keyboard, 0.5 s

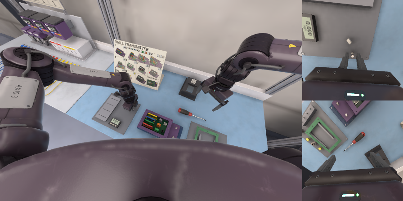R 288 459 262, 0 100 0, -50 0 87, 110. L -131 658 310, 0 100 0, 42 0 91, 24. Base. Head 0 60. Camera 692, 0 87 49, 100 0 0

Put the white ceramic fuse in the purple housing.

L> f4 x24
